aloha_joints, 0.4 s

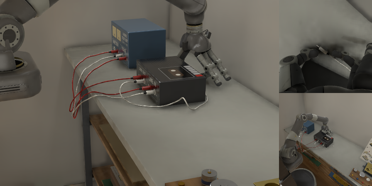R joints -22 55 -33 73 16 68 29, 753 51 13, 7 4 -100, 45 -89 0, 39, tips 0 -32 158, 30 124 157, 0 30 161, -30 125 157. Torso joints 716. Base. Camera -21 -1443 571, 32 88 -35, 94 -35 -1
[-0.390, 0.956, -0.575, 1.266, 0.272, 1.186, 0.502, 0.26, 0.000, -0.032, 0.158, 0.030, 0.124, 0.157, 0.000, 0.030, 0.161, -0.030, 0.125, 0.157, 0.716, 0.000, 0.000, 0.000]

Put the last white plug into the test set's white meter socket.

[-0.389, 0.961, -0.572, 1.274, 0.281, 1.169, 0.504, 0.14, 0.000, -0.025, 0.158, 0.030, 0.125, 0.157, 0.000, 0.019, 0.161, -0.030, 0.125, 0.156, 0.716, 0.000, 0.000, 0.000]
